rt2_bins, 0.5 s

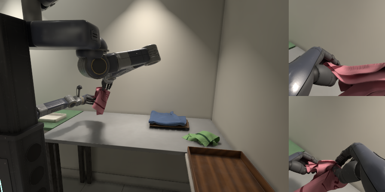R 567 -42 1059, 34 38 -86, 86 25 44, 0, tips 14 45 121, 18 60 125, 5 59 126, -13 53 121, -28 55 110. L 611 25 966, 59 -75 -30, -80 -58 -13, 0, tips 19 -48 120, 22 -60 126, 4 -48 123, -13 -49 122, -27 -51 110. Base. Camera -549 -515 1259, 97 14 -21, 15 -99 2

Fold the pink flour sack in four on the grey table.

0 111 126 135 124 115 127 255 128 128 128 128 128 128 128 128 128 128 128 128 128 128 128 129 137 160 151 98 106 255 128 128 128 128 128 128 128 128 128 128 128 128 128 128 128 128 128 128
